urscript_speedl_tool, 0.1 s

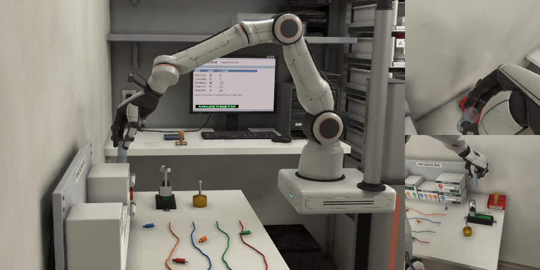R -264 349 1716, -20 95 -23, -60 6 80, 24, tips 21 45 176, 34 89 177, 9 90 178, -14 60 80, -31 59 73. Camera 1460, 0 18 98, 100 -1 0

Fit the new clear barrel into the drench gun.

speedl(in_tool([-0.157, -0.097, -0.130, -0.07, -0.07, -0.16]), a=5)
rq_move(239)
set_thumb([0.000, 0.000, 0.000])
set_index([0.000, 0.000, 0.000])
set_middle([0.000, 0.000, 0.000])
set_ring([0.000, 0.000, 0.000])
set_little([0.000, 0.000, 0.000])
